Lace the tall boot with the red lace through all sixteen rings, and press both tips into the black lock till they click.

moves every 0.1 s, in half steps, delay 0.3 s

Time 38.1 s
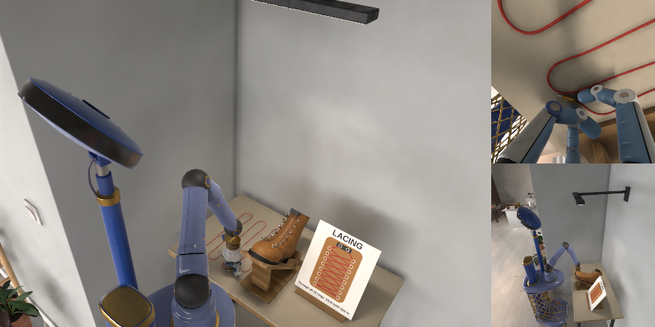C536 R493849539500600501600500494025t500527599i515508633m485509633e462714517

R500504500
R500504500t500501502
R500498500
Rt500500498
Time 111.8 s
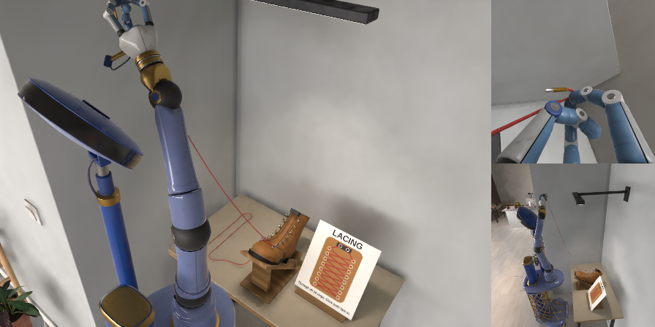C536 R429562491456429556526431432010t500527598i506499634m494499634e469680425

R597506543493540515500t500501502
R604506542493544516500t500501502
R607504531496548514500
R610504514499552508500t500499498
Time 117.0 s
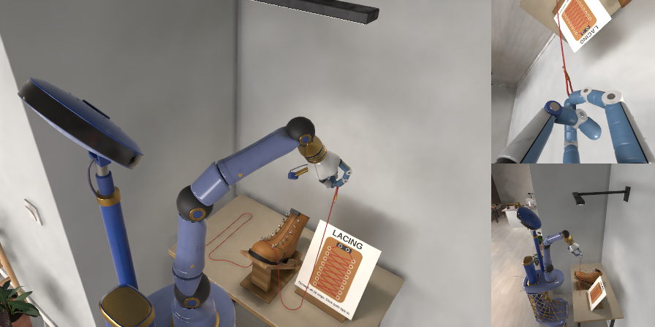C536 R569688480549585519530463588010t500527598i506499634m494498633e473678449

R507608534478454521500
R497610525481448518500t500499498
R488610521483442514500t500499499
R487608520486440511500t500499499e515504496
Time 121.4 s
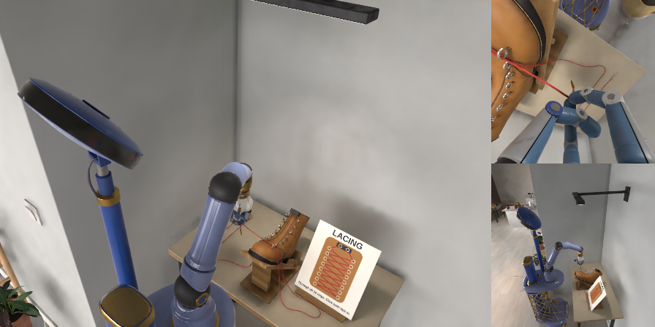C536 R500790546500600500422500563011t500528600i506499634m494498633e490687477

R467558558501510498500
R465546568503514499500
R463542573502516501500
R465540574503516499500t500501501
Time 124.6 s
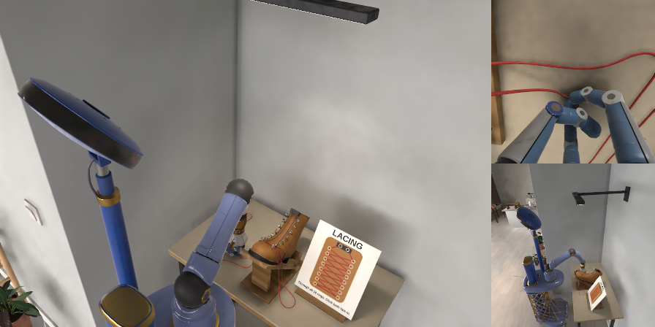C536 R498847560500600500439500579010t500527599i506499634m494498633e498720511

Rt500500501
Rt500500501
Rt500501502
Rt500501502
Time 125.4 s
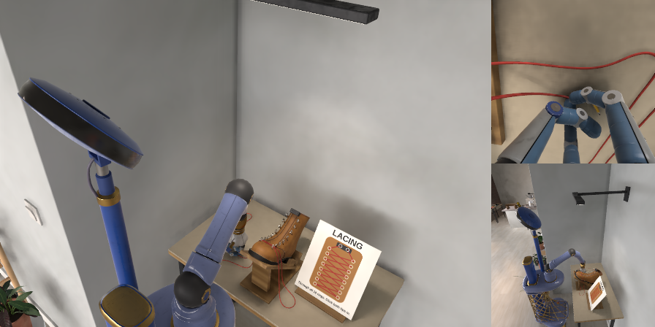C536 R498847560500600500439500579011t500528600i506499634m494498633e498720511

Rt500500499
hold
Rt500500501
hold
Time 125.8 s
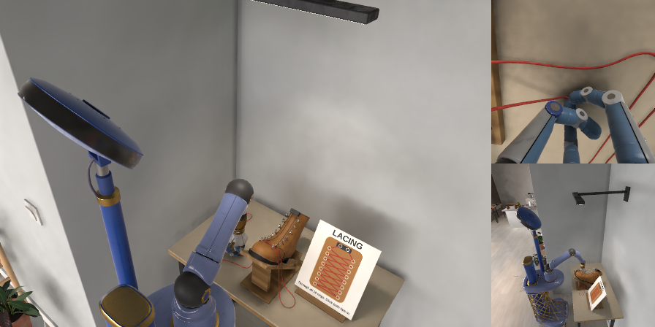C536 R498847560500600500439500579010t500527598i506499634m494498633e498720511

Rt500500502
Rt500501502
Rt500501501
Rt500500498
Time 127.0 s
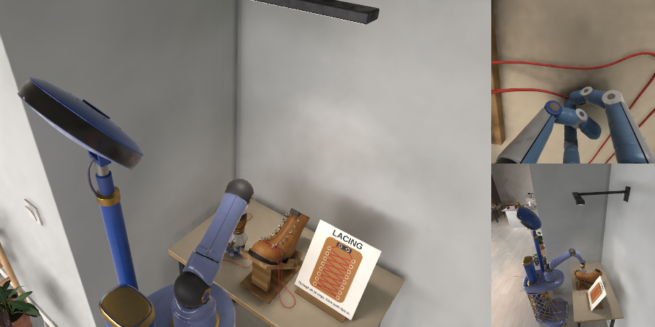C536 R498847560500600500439500579010t500527598i506499634m494498633e498720511

hold
Rt500499499
hold
hold
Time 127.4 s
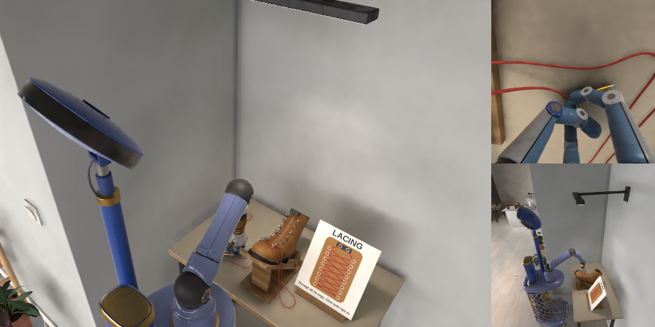C536 R498847560500600500439500579011t500528600i506499634m494498633e498720511

Rt500500499
hold
hold
Rt500500501
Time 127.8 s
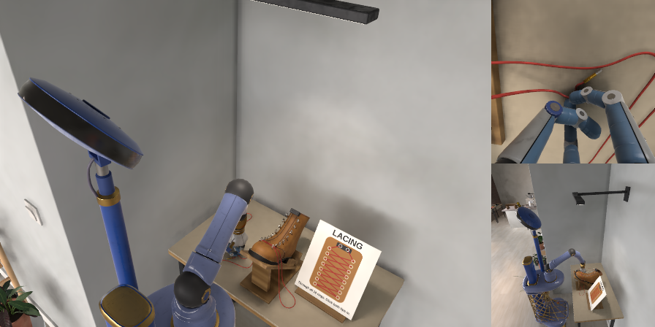C536 R498847560500600500439500579010t500527599i506499634m494498633e498720511

hold
Ri497500499
R500502500t500500499
R500504500t500499501
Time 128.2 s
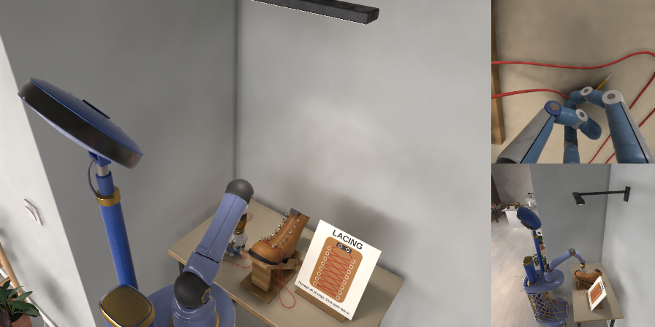C536 R498847560500600500439500579010t500527599i506499634m494498633e498720511

R500504500t500499501i497500499
Rt500499501
hold
Rt500500499
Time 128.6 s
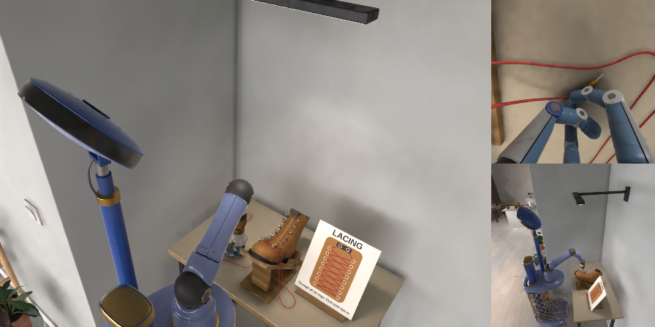C536 R498848560500600500439500579010t500526600i507499634m495498633e498720511

Ri497500499
Rt500501499i501502502m499502502
Rt500501499
Ri501503502m499503502
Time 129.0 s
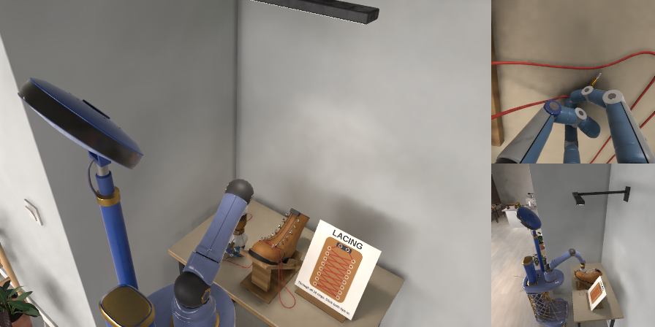C536 R498848560500600500439500579010t500526599i507500635m495498633e498720511

Ri501503501m499503501
Rt500499501i501503502m499503502
Rt500499501
Ri501503501m499503501
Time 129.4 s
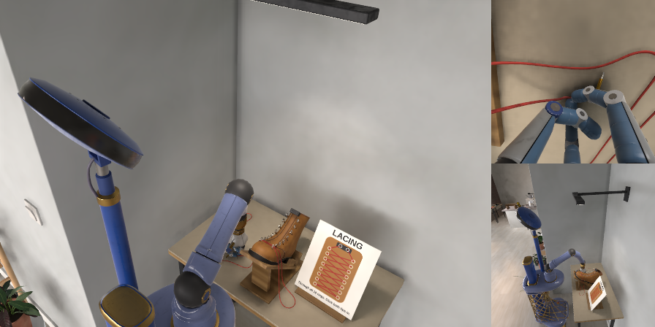C536 R498848560500600500439500579012t500527598i508502637m494501636e498720511

Ri501503501m499502501
Rt500500499m498502501
Ri501503501
hold
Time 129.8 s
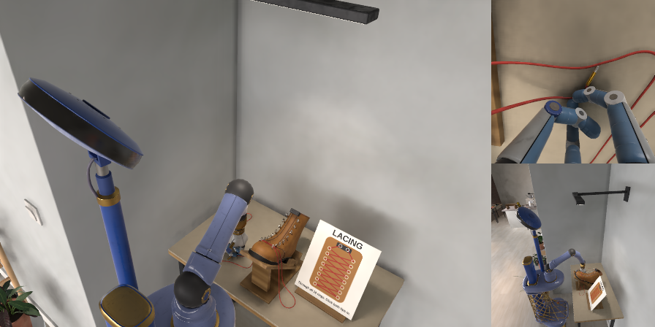C536 R498848560500600500439500579013t500526599i508504637m493504637e498720511

Rm498502501
Rt500501500i502501501
Ri501501500m499501500
Rt500499500
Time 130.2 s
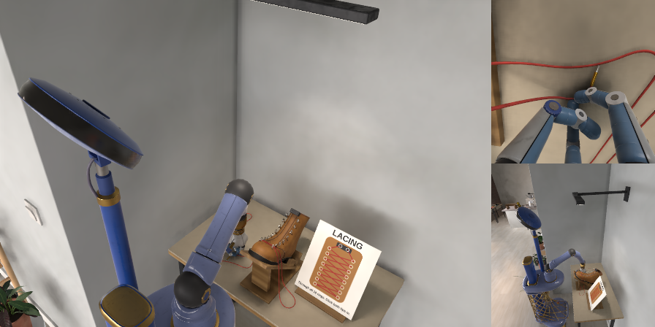C536 R498847560500600500439500579014t500526598i509506637m492504637e498720511

Rt500499501m499500500
Ri501500500
Rt500500499
Rt500500499
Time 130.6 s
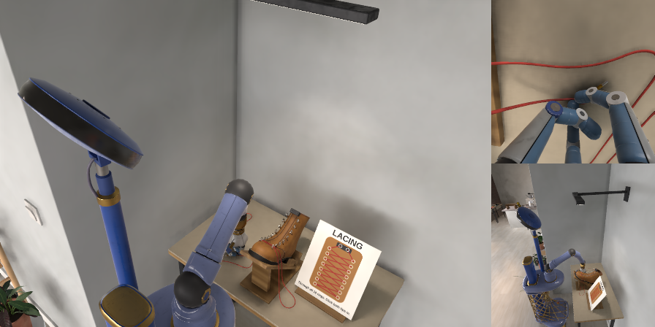C536 R498848560500600500439500579015t500526598i509506637m492505637e498720511

Rm499500500
Rt500500499
Rt500501500
Ri501501500
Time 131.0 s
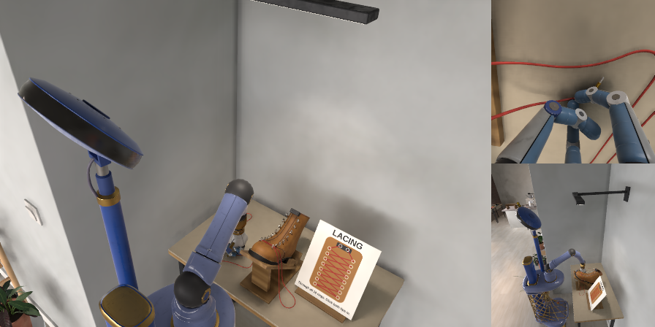C536 R498848560500600500439500579015t500526598i509506637m491505637e498720511

Rt500501501m499501500
hold
Rt500499501
Ri501501500m499501500
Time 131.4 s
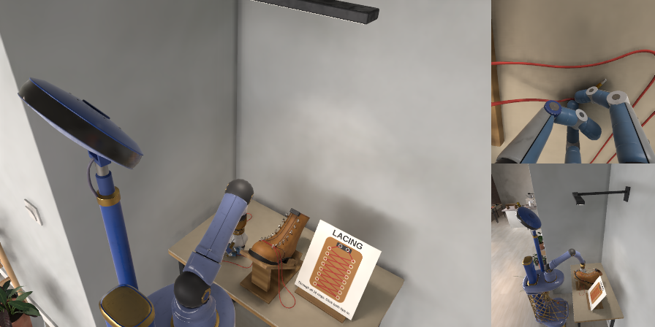C536 R498848560500600500439500579017t500527598i510506637m491505637e498720511

R500492500
R500480500m499501500
R500474500t500500499i502501501m498501501
R500474500i502501501
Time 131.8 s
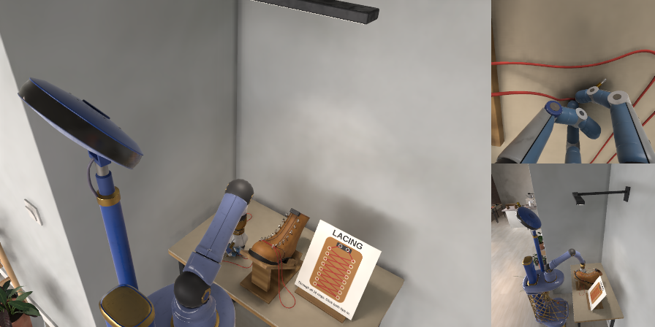C536 R498847560500600500439500579018t500526599i511507637m490506636e498720511

R500484500i502501501m498501501
R500492500i502501501m498501501
Rt500501500i502501501m498501501
Ri502501501m498501501
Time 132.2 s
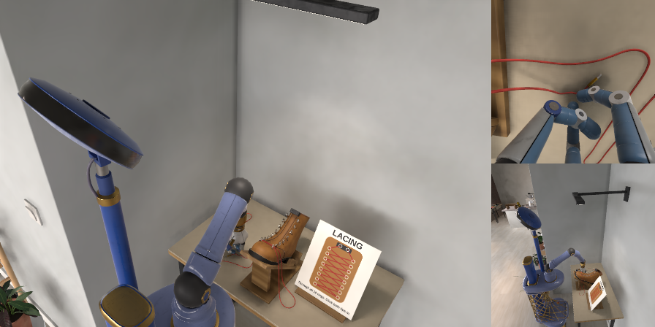C536 R498842560500600500439500579020t500526598i512508637m488507637e498717509

Rt500499500i502501501m498501501
Rt500496507i495496497m506497497
R499500502500516500500t500472530i495496494m505497494
R497500503500536500500t500462532i500499494m499500494
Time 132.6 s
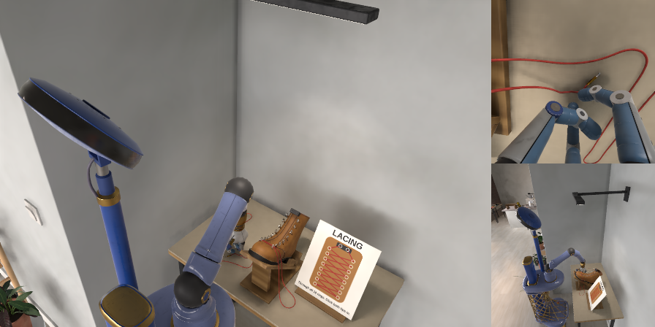C536 R498842560500600500439500579024t500527598i514509638m486508638e498716509

R496500505500562500500i504502497m496503497
R496500505500582500500i504503499
R493500506499590497500t500489504m498502500
R493500506499594497500
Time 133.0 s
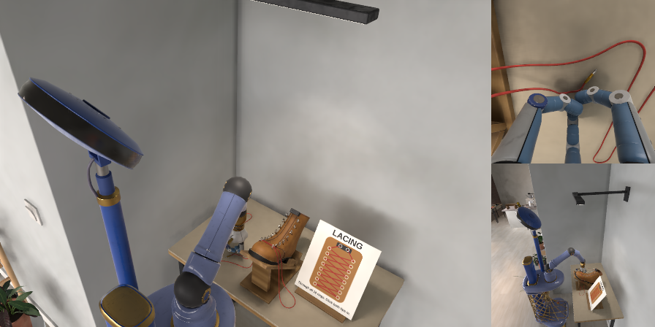C536 R497842560500600500462500592007t500494628i513507633m487507633e495716510

R493500506500596500500
R495500506500594500500
R495500506501594498500
R493500506501594498500
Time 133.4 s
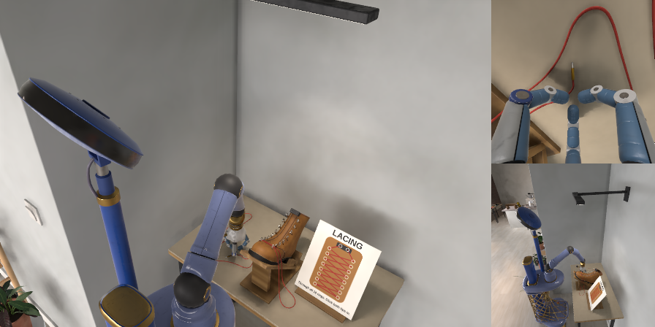C536 R495842562500600500538500593017t500483632i514509633m486509633e488716513

R493498506501594498500
R493500506500594500500e470502508
R493500506500594500500e472504509
R495500506501594498500e465504509
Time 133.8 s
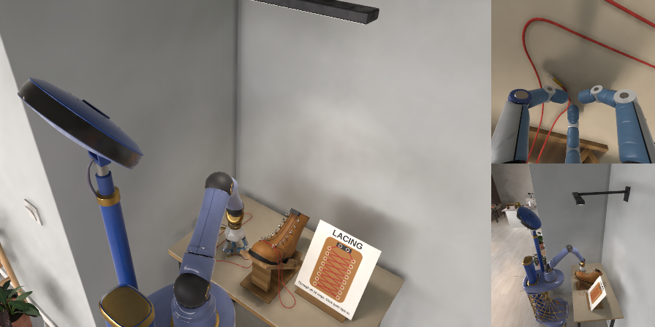C536 R494842563500600500589500546018t500483632i514509633m486509633e480716515

R493500506501594498500
R494500504500594500500
R494500504500594500500
R493500506499590497500
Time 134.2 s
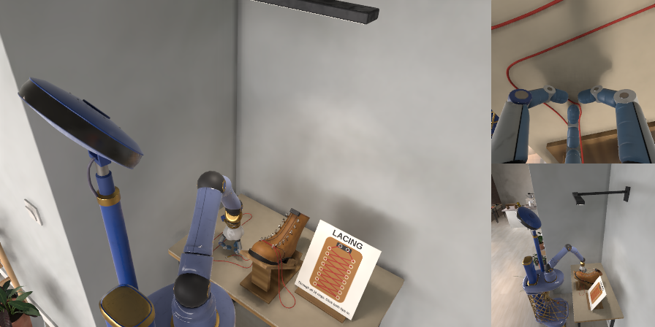C536 R492843564500600500599500487018t500483632i514509633m486509633e473717517

R493500506499576497500
R496500505500554500500
R499500502502530501500
hold
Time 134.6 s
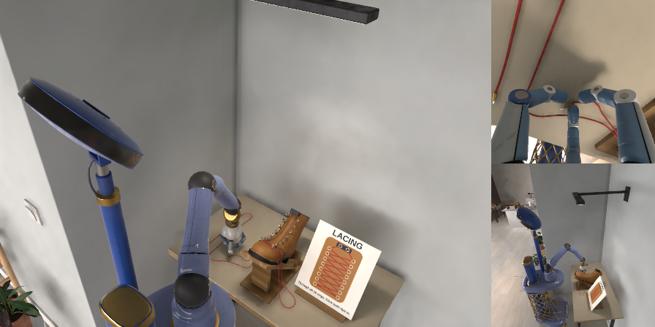C536 R491843565500600500571500429018t500483632i514509633m486509633e465719519

R500498500501502498500
hold
hold
hold
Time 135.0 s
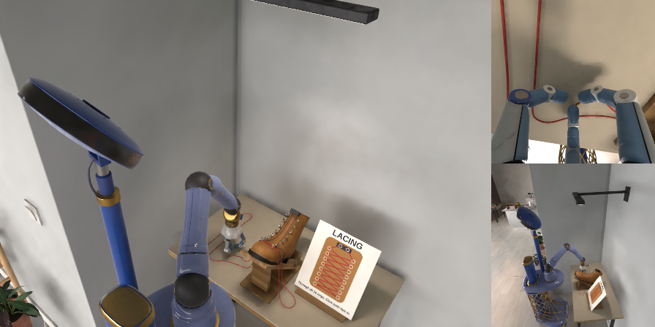C536 R491843566500600500560500420018t500483632i514509633m486509633e464719519

Rt500504504
hold
Rt500509497
Rt500510495
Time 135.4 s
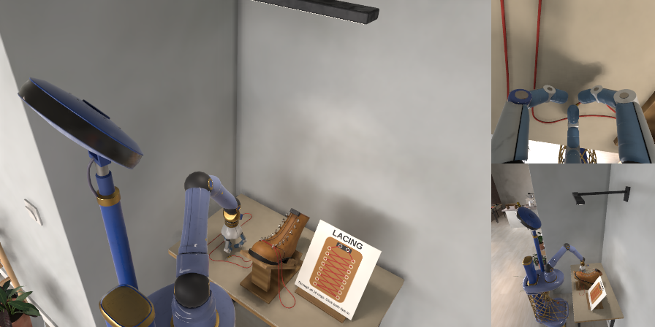C536 R491843566500600500561500420017t500484633i514509633m486509633e464719519

Rt500510495
Rt500510494
Rt500509494
Rt500509494
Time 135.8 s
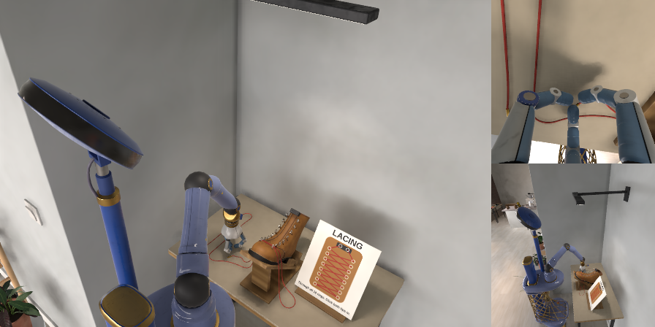C536 R491843566500600500561500420009t500496630i514509633m486509633e464719519

Rt500509493
Rt500509493
Rt500508493
Rt500508492
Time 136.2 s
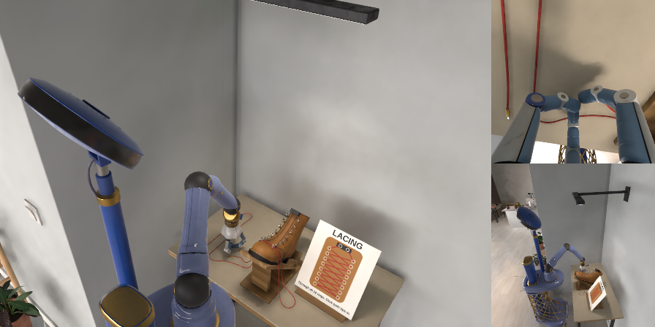C536 R491843566500600500561500420010t500506624i514509633m486509633e464719519

Rt500507492
Rt500507492
Rt500507491
Rt500506491
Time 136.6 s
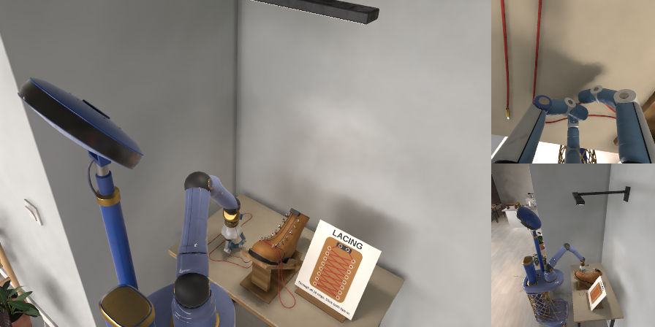C536 R491843566500600500561500420017t500517613i514509633m486509633e464719519

Rt500506491
Rt500505492
hold
hold
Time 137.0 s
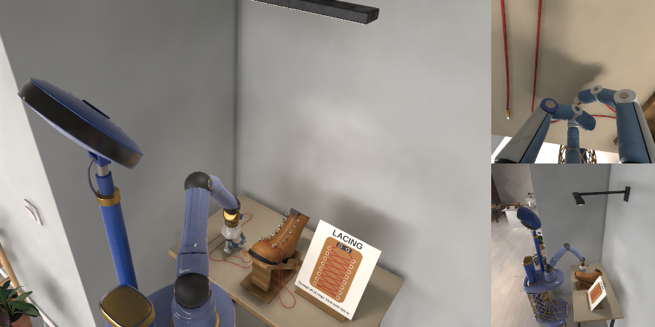C536 R491843566500600500561500420022t500524604i514509633m486509633e464719519

Rt500501500
Rt500501501
Rt500501502
hold
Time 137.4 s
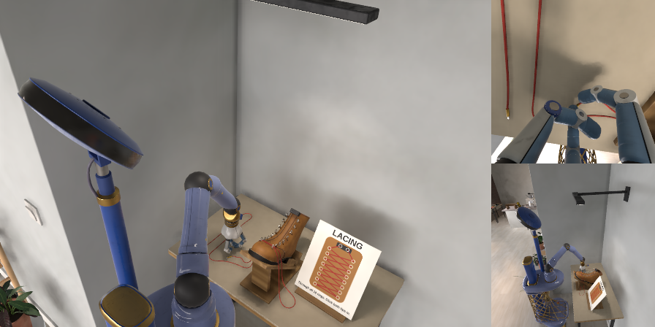C536 R491843566500600500561500420024t500527599i514509633m486509633e464719519

Rt500499499
Rt500499499
R501500498500494500500t500484518i496498500m504498500
R501500494499476502500t500458533i501500500m500500499
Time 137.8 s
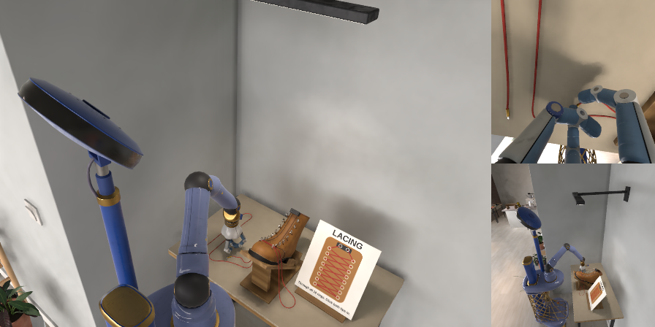C536 R491843566500600500561500420025t500528600i514509633m486509633e464719519

R500500489499454502500i501500500m499500500
R504500482500430500500m498501500
R503500479500414500500t500488504
R505498480499410502500
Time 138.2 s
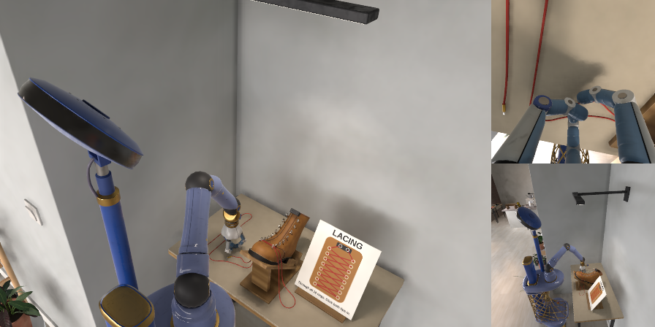C536 R491843565500600500574500432008t500495628i514508633m487508632e466718519

R505500478499410502500
R504500477500410500500
R502498481500416500500
R502498486499436502500
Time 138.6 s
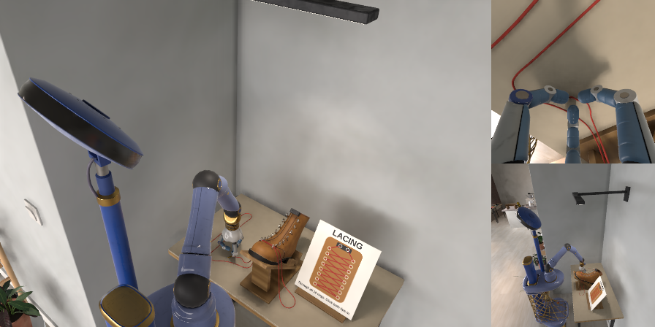C536 R492843560500600500600500491017t500484632i515508633m485508633e473715516

R502500490499460502500
R501500494500482500500
hold
hold
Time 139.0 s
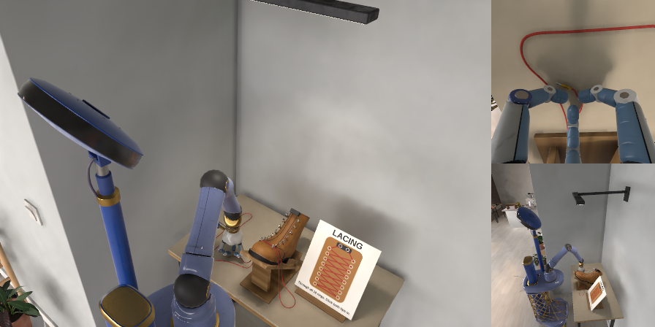C536 R493843557500600500592500538018t500483632i515508633m485508633e478713514

Rt500501503
Rt500504504
Rt500506501
Rt500510495
Rt500510495
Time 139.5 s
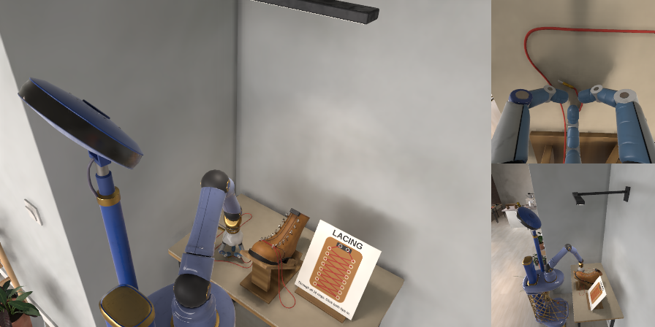C536 R492843557500600501592500540016t500485635i515508633m485508633e478713514

Rt500510495
Rt500510494
Rt500509494
Rt500509493
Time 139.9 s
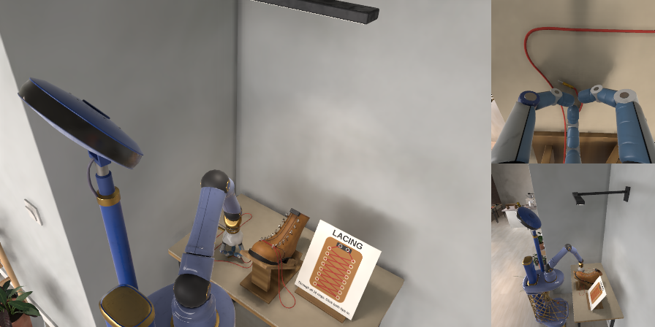C536 R492843557500600500592500540009t500496630i515508633m485508633e478713514

Rt500509493
Rt500508493
Rt500508492
R499502502t500508492
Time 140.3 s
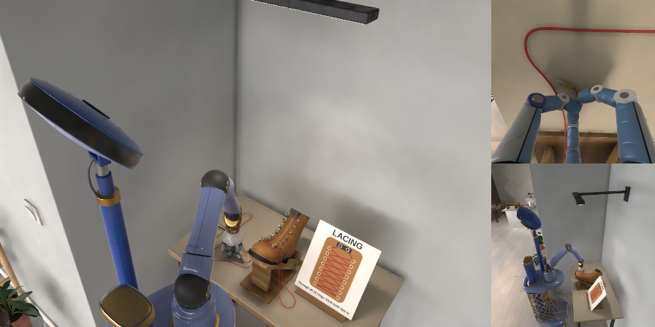C536 R492843557500600500592500540011t500507622i515508633m485508633e478713514

R495510502500498500500t500507492
R488520501500496500500t500507492
R486524502500494500500t500506491
R486522502t500506491
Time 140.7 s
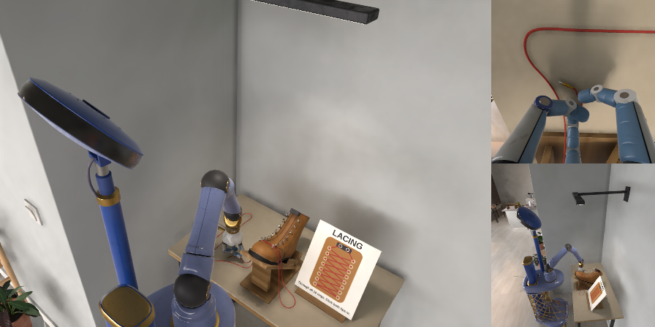C536 R492844557500600500591500541018t500517613i515508633m485508633e478713514

R491514500500498500500t500506492
Rt500504494
R500500500
Rt500501499
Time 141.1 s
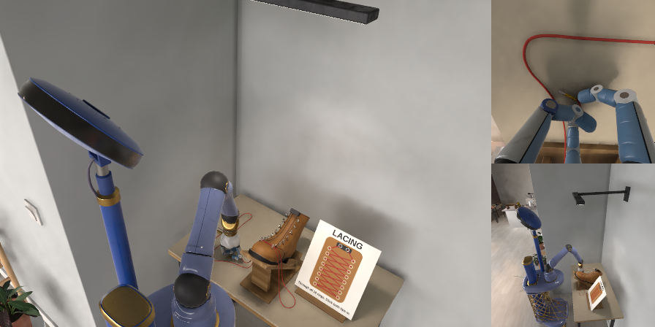C536 R489848557500600500590500543023t500525602i515508633m485508633e477716516

Rt500501501
R500500500t500501501
R500502500t500500498
R500504500t500499499
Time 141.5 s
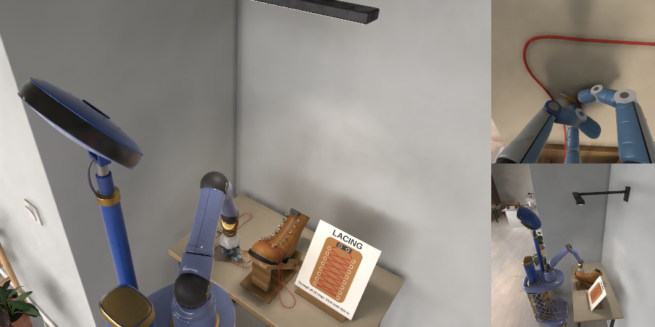C536 R489848558500600500590500543024t500527600i515508633m485508633e477716517

Rt500499499
R500502500t500500499
R500502500
R500504500
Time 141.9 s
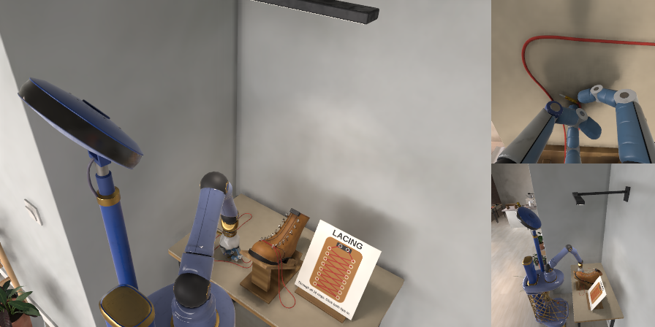C536 R489849558500600500590500543024t500527598i515508633m485508633e477717517

R500500500t500500501
hold
Rt500501502
hold
Rt500500498
Rt500499499
